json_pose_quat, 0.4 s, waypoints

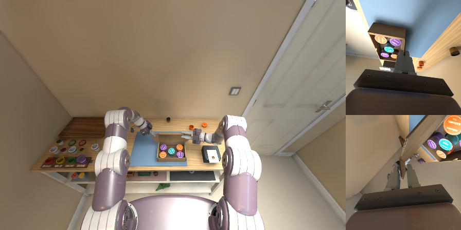R 544 -77 221, 35 90 -24, -58 1 -81, 23. L 573 147 173, 0 -46 -89, 100 -1 0, 2. Base. Camera 27 0 904, 72 0 -69, 0 -100 0
{"right": {"position": [0.544, -0.077, 0.221], "rotation": [0.612, -0.702, 0.359, 0.063], "gripper": 0.023}, "left": {"position": [0.573, 0.147, 0.173], "rotation": [0.167, 0.690, 0.684, -0.166], "gripper": 0.002}, "base": [0.000, 0.000, 0.000]}

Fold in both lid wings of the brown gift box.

{"right": {"position": [0.541, -0.085, 0.224], "rotation": [0.613, -0.701, 0.359, 0.063], "gripper": 0.022}, "left": {"position": [0.573, 0.146, 0.173], "rotation": [0.166, 0.691, 0.684, -0.166], "gripper": 0.004}}
